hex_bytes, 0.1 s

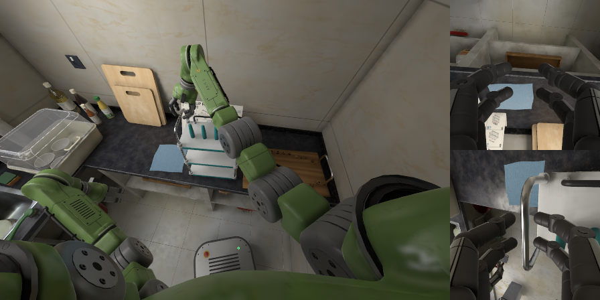R -200 461 539, -39 92 5, 92 39 -9, 22, tips 19 -19 147, 18 19 147, -18 19 146, -18 -19 147. L -484 645 218, 2 97 23, -99 0 11, 32, tips 18 24 146, 18 -24 147, -18 -24 146, -18 24 146. Base. Camera 892, 0 81 58, 100 0 0

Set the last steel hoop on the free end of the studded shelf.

81486F78A7BE8098D7D2E800800800800800800800800800800800800800800800800800800BEF800800800800800800800800800800800800800800800
